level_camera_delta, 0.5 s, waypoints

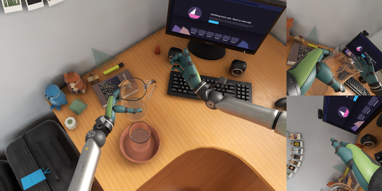R 105 769 535, -95 -29 14, 11 11 99, 0, tips 64 96 80, 23 80 105, 5 84 111, -13 78 106, -31 68 91. L -48 840 425, 89 18 43, 43 0 -90, 96, tips 15 17 121, 21 -103 125, 4 -102 125, -13 -105 121, -28 -99 105. Camera 981, -1 89 46, 100 1 0

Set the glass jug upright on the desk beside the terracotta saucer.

R500500500t500500499i500500500m500500500r500500499l500500500 L502500499500500500490t501469506i499511503m500509501r500500501l500497499
